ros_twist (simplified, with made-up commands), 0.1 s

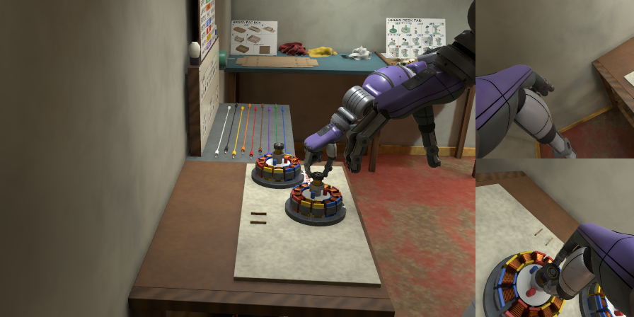R 419 -325 129, 0 1 -100, 99 14 0, 15, tips 14 26 124, 15 67 125, 6 44 63, -10 43 56. L 420 242 415, 0 0 -100, -100 0 0, 96, tips 15 12 123, 21 -106 124, 4 -106 125, -13 -107 122. Base. Camera 645 870 684, 0 -92 -39, -100 0 1

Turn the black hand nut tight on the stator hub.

right_twist: {linear: {x: 0.000, y: 0.000, z: 0.000}, angular: {x: -0.02, y: 0.01, z: -0.47}}
right_gripper: {position: 0.000}
right_thumb: {thumb_x: 0.000, thumb_y: 0.000, thumb_z: 0.000}
right_index: {index_x: -0.003, index_y: 0.011, index_z: 0.007}
right_middle: {middle_x: 0.000, middle_y: 0.000, middle_z: 0.000}
right_ring: {ring_x: 0.000, ring_y: 0.000, ring_z: 0.000}
left_twist: {linear: {x: 0.000, y: 0.000, z: 0.000}, angular: {x: 0.00, y: 0.00, z: 0.00}}
left_gripper: {position: 0.096}
left_thumb: {thumb_x: 0.000, thumb_y: 0.000, thumb_z: 0.000}
left_index: {index_x: 0.000, index_y: 0.000, index_z: 0.000}
left_middle: {middle_x: 0.000, middle_y: 0.000, middle_z: 0.000}
left_ring: {ring_x: 0.000, ring_y: 0.000, ring_z: 0.000}
cmd_vel: {linear: {x: 0.000, y: 0.000}, angular: {z: 0.00}}
